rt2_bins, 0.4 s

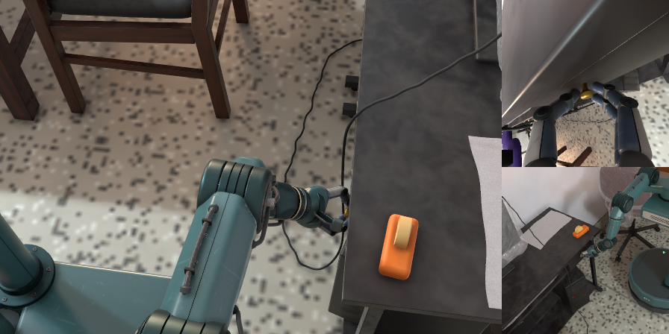R 382 461 40, 70 31 -64, -24 -74 -62, 15, tips 0 -14 122, 10 15 123, -10 15 123. Camera 314 -127 1138, -10 51 -85, 99 14 -3

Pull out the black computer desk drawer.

0 128 128 128 128 128 128 255 128 129 128 128 122 128 128 124 128
